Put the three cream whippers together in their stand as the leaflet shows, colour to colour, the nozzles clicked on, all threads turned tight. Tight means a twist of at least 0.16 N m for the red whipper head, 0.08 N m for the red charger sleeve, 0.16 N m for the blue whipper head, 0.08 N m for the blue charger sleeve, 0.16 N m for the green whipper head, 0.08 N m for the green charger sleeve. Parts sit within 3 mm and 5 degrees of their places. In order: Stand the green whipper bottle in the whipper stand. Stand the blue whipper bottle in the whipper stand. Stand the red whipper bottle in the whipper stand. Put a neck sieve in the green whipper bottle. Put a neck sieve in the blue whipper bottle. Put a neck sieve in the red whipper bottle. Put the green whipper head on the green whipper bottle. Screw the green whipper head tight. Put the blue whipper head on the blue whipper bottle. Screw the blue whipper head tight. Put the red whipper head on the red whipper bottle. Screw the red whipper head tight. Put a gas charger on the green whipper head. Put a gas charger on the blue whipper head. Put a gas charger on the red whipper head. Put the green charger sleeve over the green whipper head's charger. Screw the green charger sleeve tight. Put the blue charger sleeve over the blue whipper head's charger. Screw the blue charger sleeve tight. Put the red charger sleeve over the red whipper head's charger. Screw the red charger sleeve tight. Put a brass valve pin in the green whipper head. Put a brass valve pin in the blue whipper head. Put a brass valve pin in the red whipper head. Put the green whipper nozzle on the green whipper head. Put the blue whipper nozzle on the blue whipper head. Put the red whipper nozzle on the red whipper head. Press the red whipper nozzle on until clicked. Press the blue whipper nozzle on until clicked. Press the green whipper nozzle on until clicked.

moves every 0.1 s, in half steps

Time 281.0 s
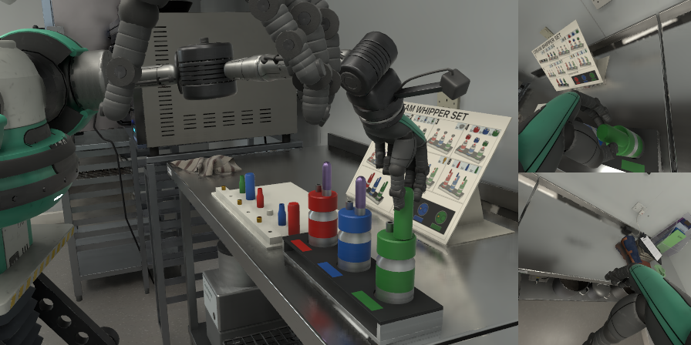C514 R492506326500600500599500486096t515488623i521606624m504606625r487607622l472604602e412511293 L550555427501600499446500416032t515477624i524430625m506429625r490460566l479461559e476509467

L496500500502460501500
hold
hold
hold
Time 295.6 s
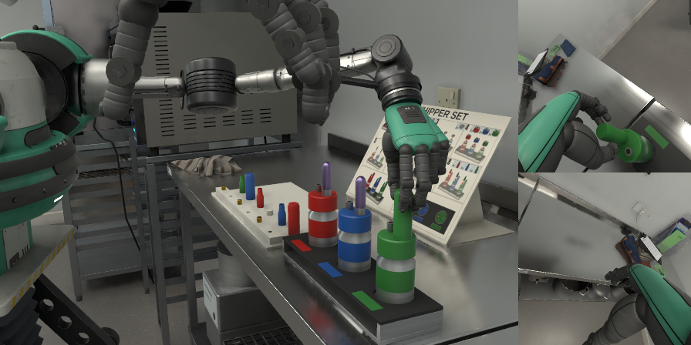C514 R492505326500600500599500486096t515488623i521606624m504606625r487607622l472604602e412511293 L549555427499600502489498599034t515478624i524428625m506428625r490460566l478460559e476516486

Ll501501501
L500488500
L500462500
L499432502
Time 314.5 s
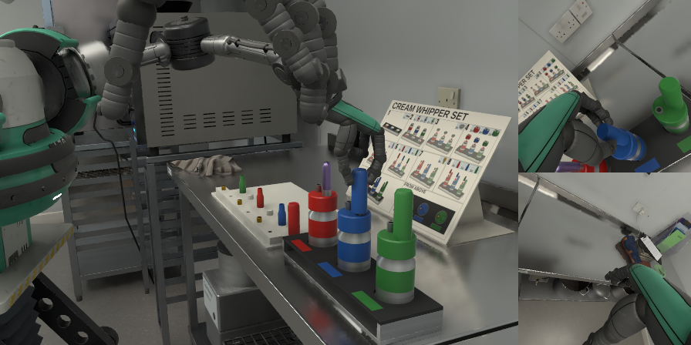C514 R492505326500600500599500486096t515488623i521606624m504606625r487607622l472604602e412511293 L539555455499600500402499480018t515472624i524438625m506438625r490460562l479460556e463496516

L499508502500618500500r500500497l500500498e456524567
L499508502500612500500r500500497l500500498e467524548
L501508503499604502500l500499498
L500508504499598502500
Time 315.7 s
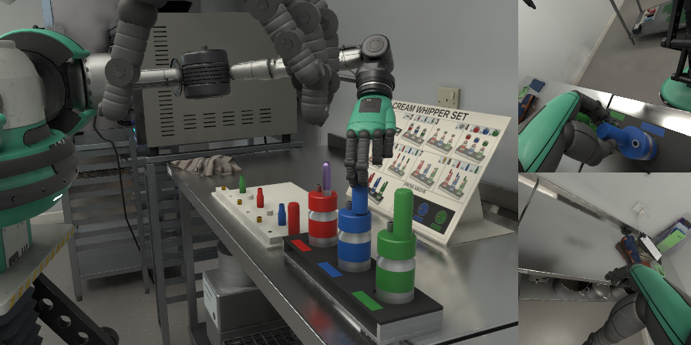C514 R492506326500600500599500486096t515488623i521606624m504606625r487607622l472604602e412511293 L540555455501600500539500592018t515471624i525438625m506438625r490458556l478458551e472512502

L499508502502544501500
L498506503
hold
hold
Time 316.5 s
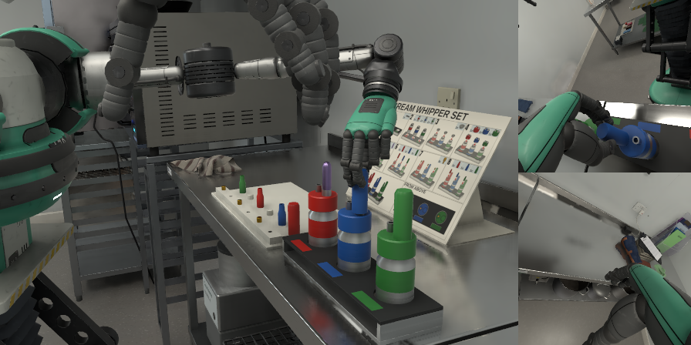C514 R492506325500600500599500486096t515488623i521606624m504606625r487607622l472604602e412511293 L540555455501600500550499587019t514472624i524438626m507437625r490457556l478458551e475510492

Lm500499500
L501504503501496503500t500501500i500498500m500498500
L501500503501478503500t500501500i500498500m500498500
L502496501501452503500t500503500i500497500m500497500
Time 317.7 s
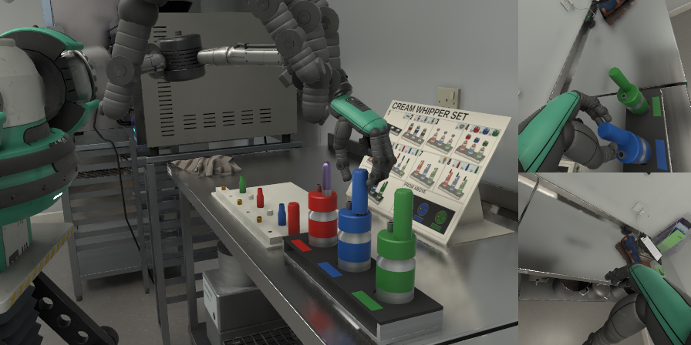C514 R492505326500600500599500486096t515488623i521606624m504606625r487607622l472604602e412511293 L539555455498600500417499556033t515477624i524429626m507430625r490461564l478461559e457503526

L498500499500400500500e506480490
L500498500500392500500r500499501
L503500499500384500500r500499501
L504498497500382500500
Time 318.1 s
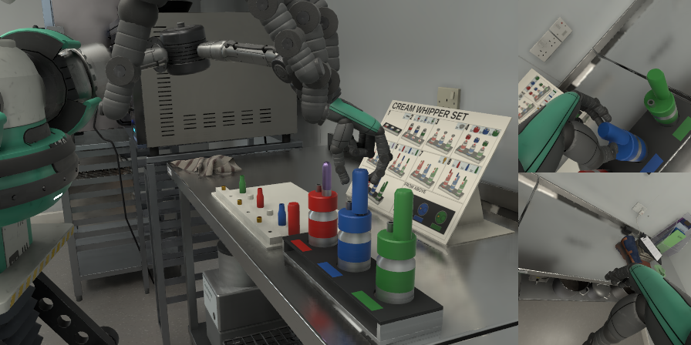C514 R492505326500600500599500486096t515488623i521606624m504606625r487607622l472604602e412511293 L539555456499600498401499485033t515477624i524429626m507430625r490460566l478460559e460499521

L502500497502382501500e551486416
L501500498502380501500e551480400
L498498499502386501500
L498498499502402501500
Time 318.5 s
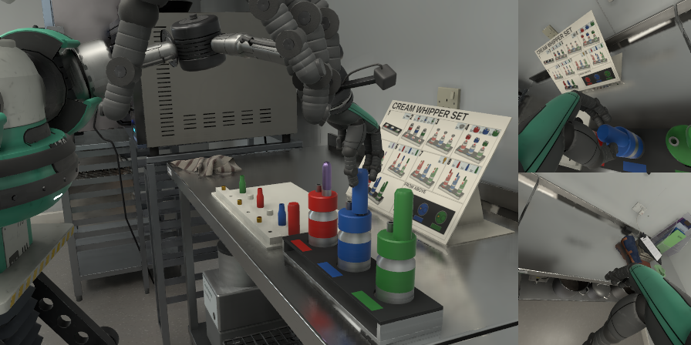C514 R492505326500600500599500486096t515488623i521606624m504606625r487607622l472604602e412511293 L540554455501600499441499419033t515477624i524429626m507430625r490460566l478460559e469496504

L498500499501426503500e526506430
L498502499501460503500
L499500502502486501500
L497500501
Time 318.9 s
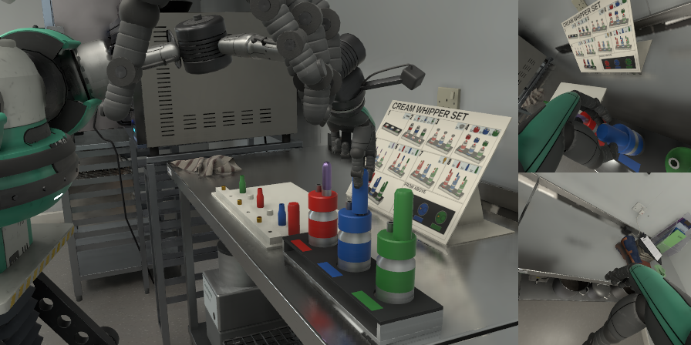C514 R492506326500600500599500486096t515488623i521606624m504606625r487607622l472604602e412511293 L540555455501600500463500407033t515477624i524429626m507430625r490460566l478460559e473497495

hold
Li500502500m500501500
Lt500496500i500506500m500505500
L499498497501500503500
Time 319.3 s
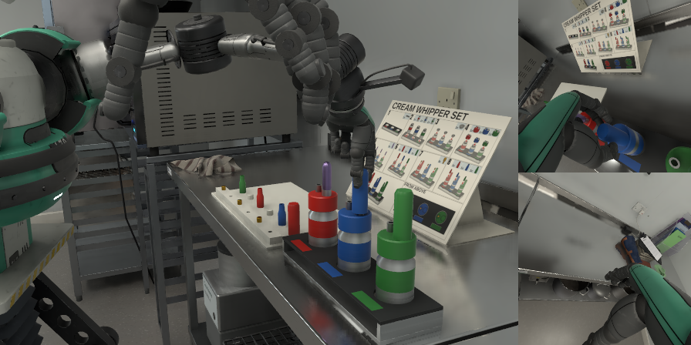C514 R492506326500600500599500486096t515488623i521606624m504606625r487607622l472604602e412511293 L539555455501600500463500407028t515475624i524433626m507432625r490460566l478460559e473497495

Lt500496500i500506500m500505500
Lt500496500i500506500m500505500
Li500502499m500505500
L498500499500502500500t500495499i499504499m500502499
L498502499500516500500t501485496i498508497m499506497r500500497l501500498
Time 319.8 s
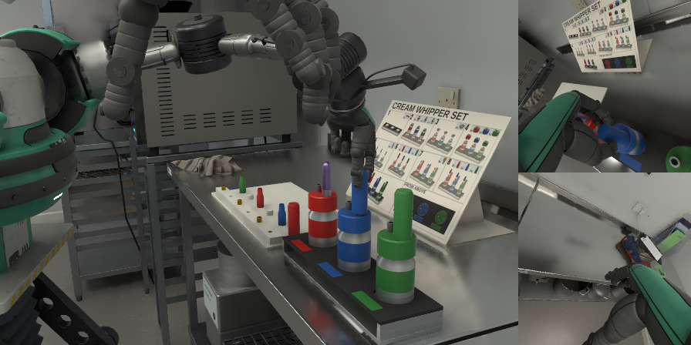C514 R492505326500600500599500486096t515488623i521606624m504606625r487607622l472604602e412511293 L539554455500600500463500407022t515474624i524436626m507436626r490460566l478460559e473497494

L500504500500538500500t502477492i498512496m499509495
L500506500500568500500t502479493r500500497l501500497
L499508502500596500500i499512496m500510496r500500497e468496583
L499508502498612499500t501478493i498513496r500500497l500500498e455498596
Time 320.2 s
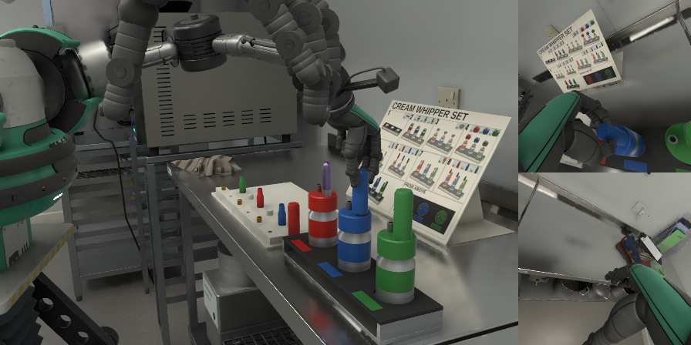C514 R492506326500600500599500486096t515488623i521606624m504606625r487607622l472604602e412511293 L539555455499600501428500431019t516471624i524437625m506437624r490460562l479460556e469496505

L498508503497618501500t501477492i498514496m500511496r500500497l500500498e449504595
L497508501499618502500r500500497l500500498
L499508502500618500500l500499498
L499508502500614500500r500499497l500499498
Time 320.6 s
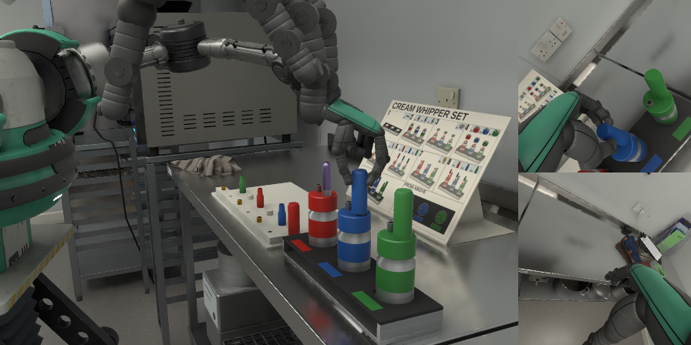C514 R492505326500600500599500486096t515488623i521606624m504606625r487607622l472604602e412511293 L539555455499600501400499504018t515471624i525438626m506437624r490460559l479460554e460499521

L501508503498606499500e476530535
L501508503497600501500l500499498e494530515
L501508503499596502500r499499499
L501508503499596502500e519556486
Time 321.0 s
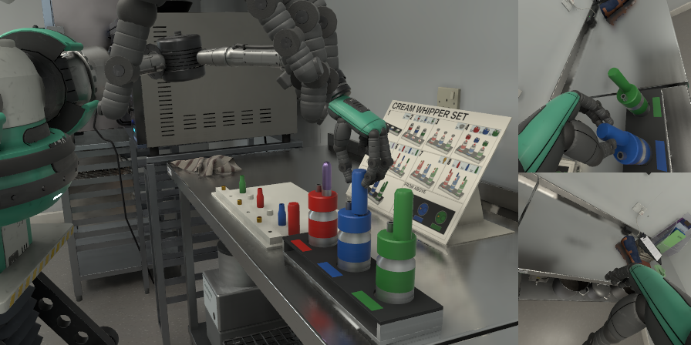C514 R492505326500600500599500486096t515488623i521606624m504606625r487607622l472604602e412511293 L539555455500600501426499568018t515471624i525438626m506437625r490459557l478459552e457504526

L502508501499600502500
L502510501499608502500r500498499
L499508502499614502500
L500508500499616502500
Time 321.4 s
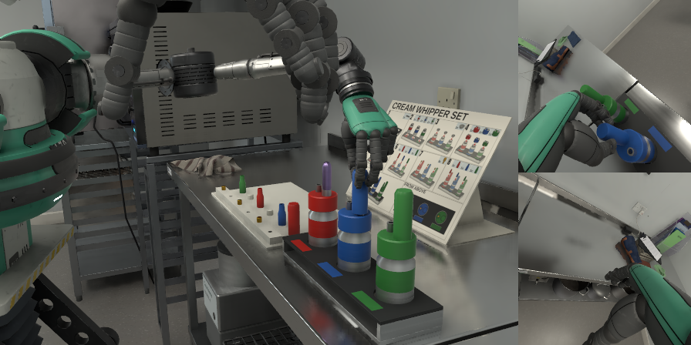C514 R492505326500600500599500486096t515488623i521606624m504606625r487607622l472604602e412511293 L539555455500600501489499599018t515471624i525438626m506437625r490457556l478459551e466513515

L500510500499606502500e557494376
L500510500501588503500e546482372
L500508500502556501500
L500508500502526501500
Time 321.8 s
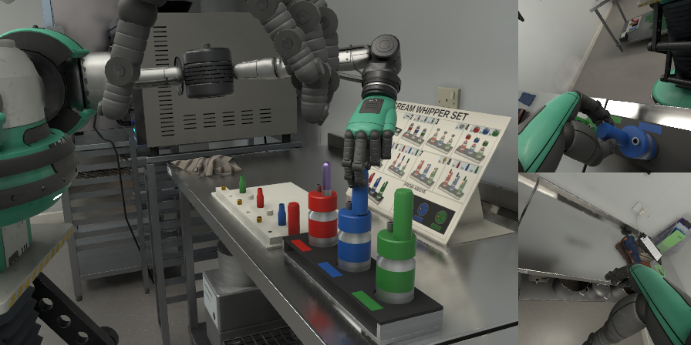C514 R492506326500600500599500486096t515488623i521606624m504606625r487607622l472604602e412511293 L540555455500600500547499588018t515471624i525438626m506437625r490457556l478459551e475511493

hold
hold
hold
L500506500t501484495i498509497m500507497
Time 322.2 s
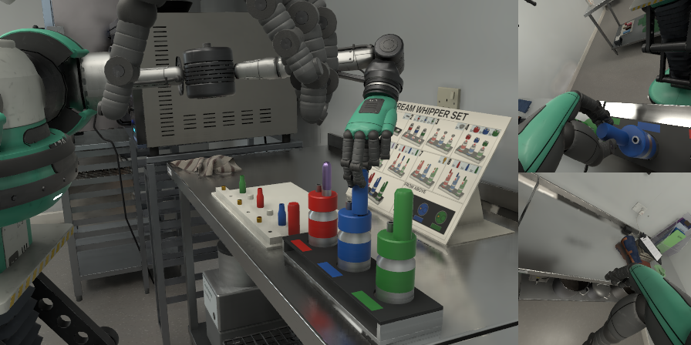C514 R492505326500600500599500486096t515488623i521606624m504606625r487607622l472604602e412511293 L540555455501600501550499587018t515471624i525438626m506437625r490457556l478459551e475510491

L500504500t500496499i499502499m500502499
Lt500501500i500499500m500499500
L501504503499496502500t500501500i500498500m500498500
L501500503499476502500t500501500i500498500m500498500
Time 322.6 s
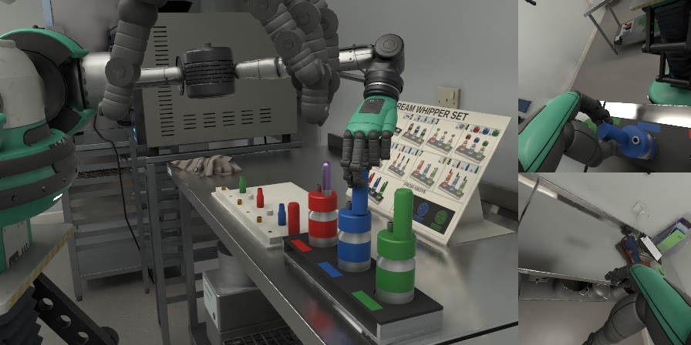C514 R492505326500600500599500486096t515488623i521606624m504606625r487607622l472604602e412511293 L540555455500600501550499587022t515473624i525436626m506436625r490457556l478459551e475511492

L499496502501452503500t500502500i500498500m500497500
L498494503501424503500t500505500i500493500m500495500r500501502l500501501
L498496503500402500500t500504500r500503503l500501504e449500620
L498498503498388499500t500502501i499496500r500501505l500501503
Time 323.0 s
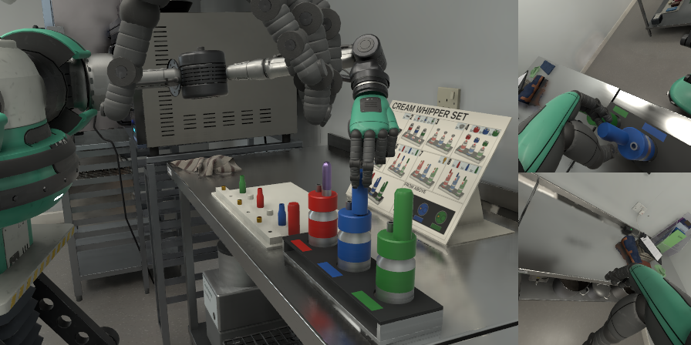C514 R492506326500600500599500486096t515488623i521606624m504606625r487607622l472604602e412511293 L540555456499600502505498600031t515477624i525430626m506431625r490458557l478459552e469512510

L497498501498384499500m500499501r500501503l501501506
L497498498498388499500i499501500r500499505l501501504e448470569
L497498496498396499500t500499500r500501505l501501504
L499500497498400499500r500501505l500500502
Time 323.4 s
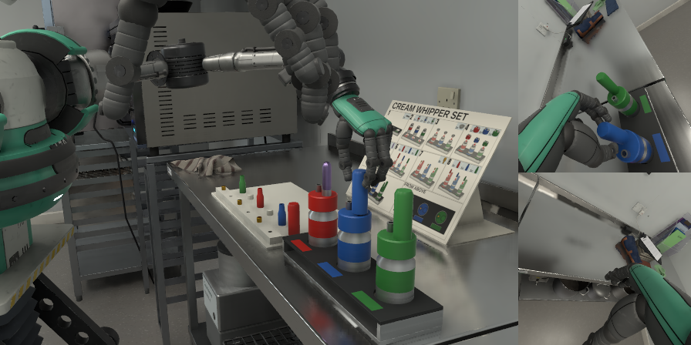C514 R492505326500600500599500486096t515488623i521606624m504606625r487607622l472604602e412511293 L539555456499600500435499576032t515477625i524429626m506430626r490459563l479461558e458506525

L501500498498402499500e488456505
L501500498500400500500l500500501e503468490
L499498497500394500500
L501500498500386500500
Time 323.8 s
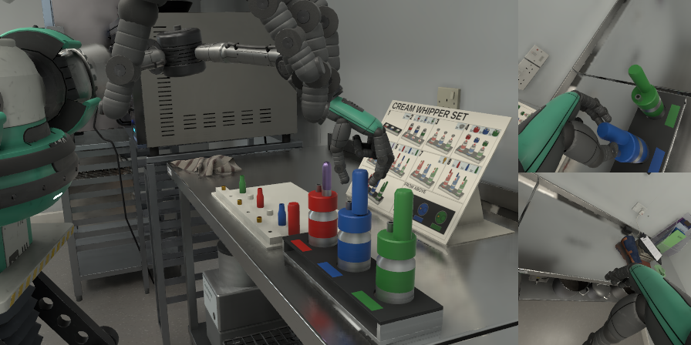C514 R492505326500600500599500486096t515488623i521606624m504606625r487607622l472604602e412511293 L539555455499600499401499517032t515477625i523430626m506430626r490460566l478461560e458500524

L503498499500380500500
L503498499502380501500
L501500498502380501500e553486401
L499500497502386501500
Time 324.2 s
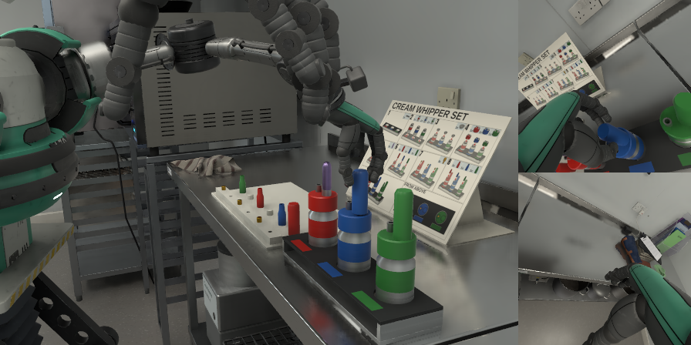C514 R492506326500600500599500486096t515488623i521606624m504606625r487607622l472604602e412511293 L539555455500600498420499440032t515476625i523430626m506430626r490460566l479461560e467497509

L498498499502400501500e536500410
L498500499501422503500
L498500499502456501500
L498500499502484501500
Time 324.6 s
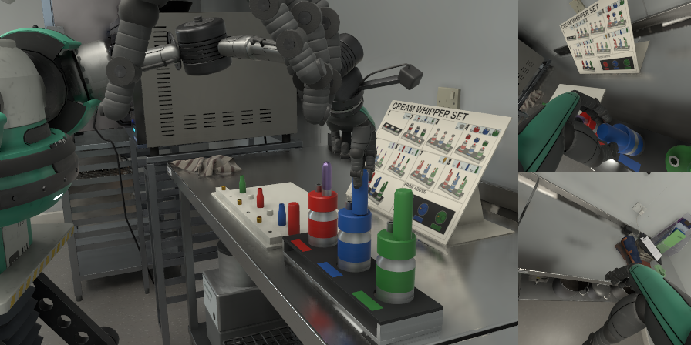C514 R492506326500600500599500486096t515488623i521606624m504606625r487607622l472604602e412511293 L540555455501600500462500407032t515476625i523430626m506430626r490460566l479461560e473498495

hold
L499500502
Lt500499500i500502500m500501500
Lt500494500i500506500m500506500
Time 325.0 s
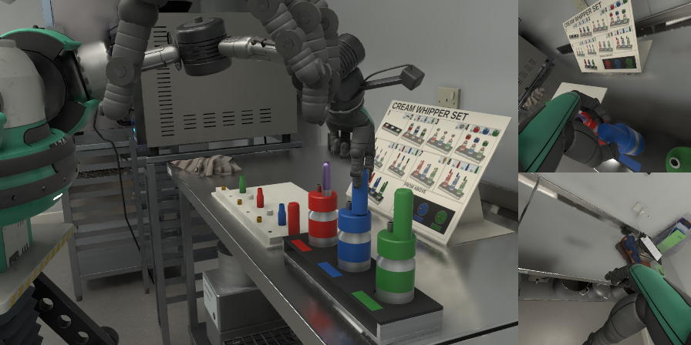C514 R492505326500600500599500486096t515488623i521606624m504606625r487607622l472604602e412511293 L539554455501600500463500407031t515476625i523430626m506430626r490460566l479461560e473498495

L500502500499500502500
Lt500494500i500506500m500506500
Lt500499500m500501500
L498500499t501490497i499505498m500505498r500500499l500500499
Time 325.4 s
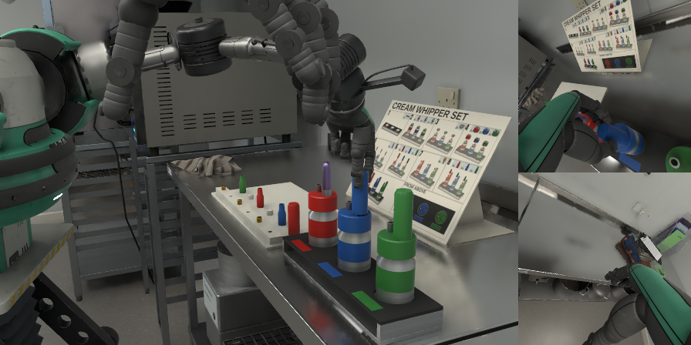C514 R492505326500600500599500486096t515488623i521606624m504606625r487607622l472604602e412511293 L539555455500600500463500407023t515473625i524436626m506435626r490460566l479461560e473498495

Lt502480494i499509497m499509496r500500497l501500497
L498502499502516501500t502473490i498513495m499512494
L500504500502536501500t502475491r500500497
L499506502500566500500t502475491i498514496m500513495r500500497l501500497e481490556
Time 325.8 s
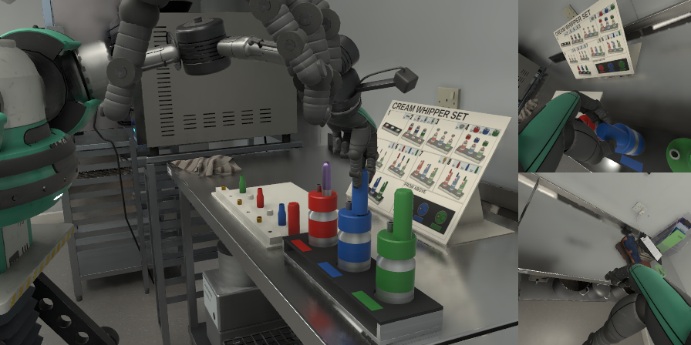C514 R492506326500600500599500486096t515488623i521606624m504606625r487607622l472604602e412511293 L539555455500600501449500414019t516470624i524436625m506436625r490460563l479461557e472498497

L499508502497594501500r500500497
L498510503499612502500r500500497e456496595
L499510502500618500500r500500497l500500498e453510593
L499510502500618500500e450516586
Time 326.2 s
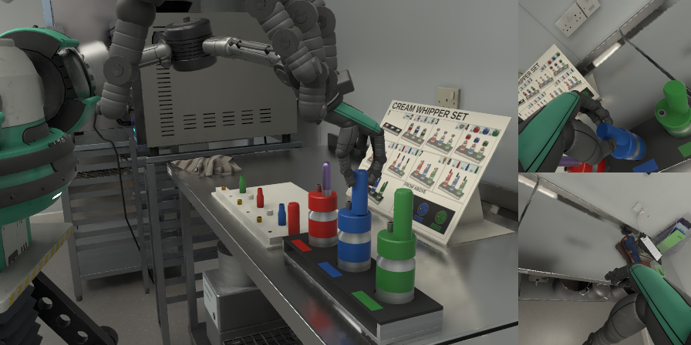C514 R492505326500600500599500486096t515488623i521606624m504606625r487607622l472604602e412511293 L539555455499600501404500472019t515470624i524437626m506436625r491460559l479461554e465497514

L499510502499618502500e451524576
L499510502499614502500t502475491r500499498l500499498e463526555
L499510502497606501500
L501510503497600501500
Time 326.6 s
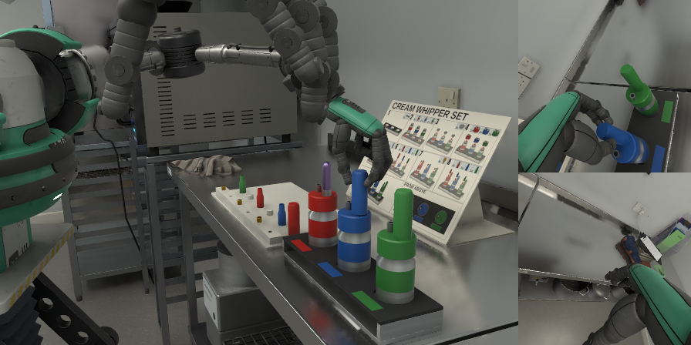C514 R492505326500600500599500486096t515488623i521606624m504606625r487607622l472604602e412511293 L539555455499600500411499546019t515470624i524437626m506436625r491460557l479460552e457501525

L501510503500598500500r499499499l500499499
L501510503500596500500
L501510503499600502500e532552467
L501510503499606502500m499512495r500498499l500499500
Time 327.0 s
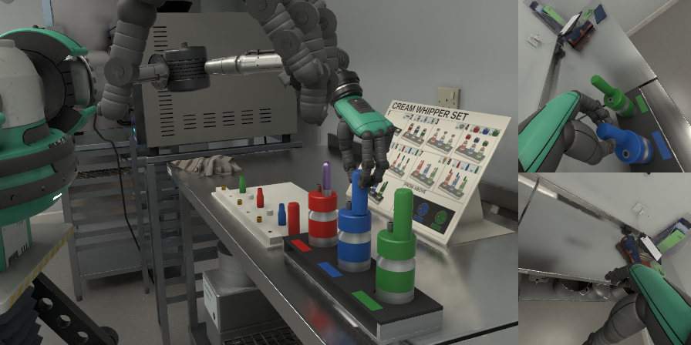C514 R492505326500600500599500486096t515488623i521606624m504606625r487607622l472604602e412511293 L539555455500600501459499591019t515470624i524437626m506436625r490459557l478459551e460509523

L501510503499614502500
L502510501499618502500
L500510500499608502500e561494378
L500510500501590503500e544484376
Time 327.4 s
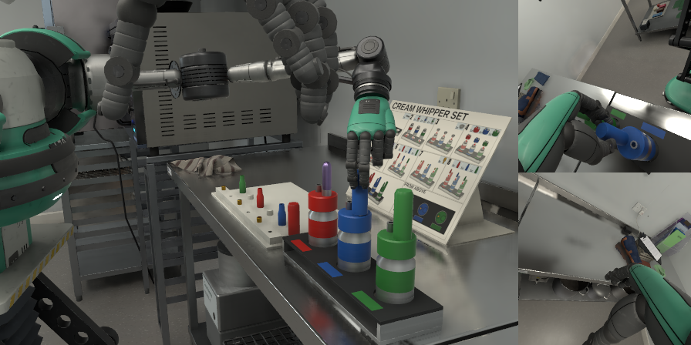C514 R492505326500600500599500486096t515488623i521606624m504606625r487607622l472604602e412511293 L539555455501600500532500595018t515470624i524437626m505436625r490457556l478458551e471513504

L500508500502560501500
hold
L499510502502508501500
hold
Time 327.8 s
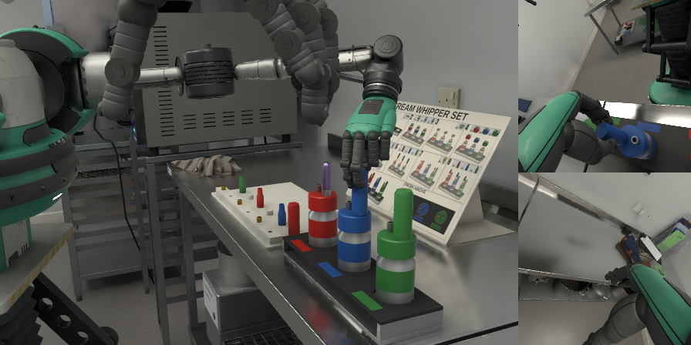C514 R492505326500600500599500486096t515488623i521606624m504606625r487607622l472604602e412511293 L539555455501600501550499587018t514470624i524437625m505436625r490457556l478458551e475511492

hold
L502506501t503482494i498509497m500508497
L502502501t501495499i499503499m500503499
Lt500501500i500499500m500499500
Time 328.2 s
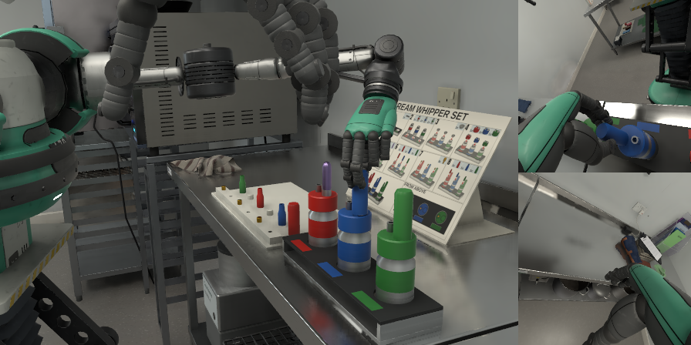C514 R492506326500600500599500486096t515488623i521606624m504606625r487607622l472604602e412511293 L539555455500600501550499587020t514471624i524436625m505436625r490457556l478458551e475511492

L500502500500496500500t500501500i500499500
L500500500500478500500t500501500i500498500m500498500
L502496501501452503500t500502500i500498500m500498500
L501494503501420503500t500504500i500494500m500495500r500501502l500501501e464504606
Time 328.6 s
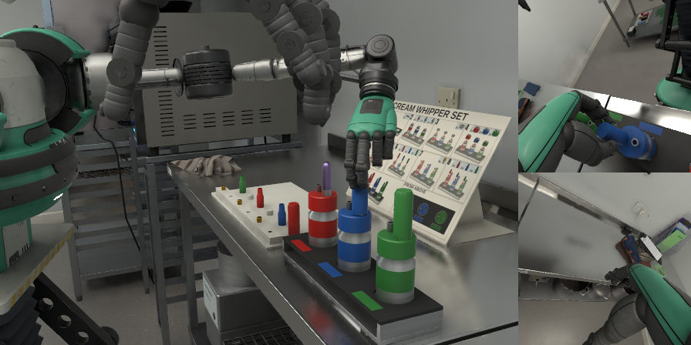C514 R492506326500600500599500486096t515488623i521606624m504606625r487607622l472604602e412511293 L540555455499600502530499595025t514474624i524434626m505433625r490457556l478458551e473512499

L499496502500398500500t501504500m500496500r500501504l501502503
L496498503498386499500i500497500l501502506
L497498501498384499500m501499500r500501506l500500504e439480594
L498498499498388499500r500500504l500501503
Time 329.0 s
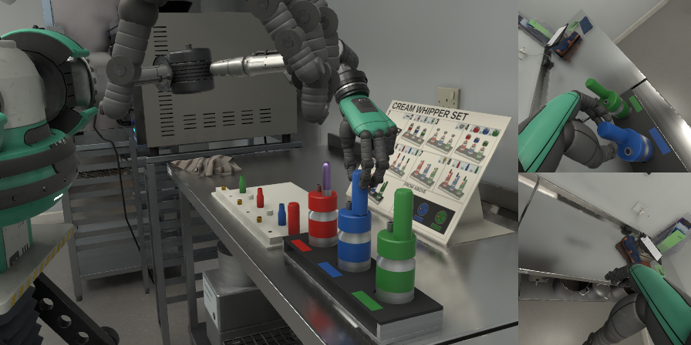C514 R492505326500600500599500486096t515488623i521606624m504606625r487607622l472604602e412511293 L539555456498600501455498589032t515477624i524430626m506430625r490459562l478460556e462510520

L499496497498396499500r500500503l500500502
L499498497498402499500r500500502e476458523
L499498497498402499500l500500502
L498500499500400500500r500500502e506476490
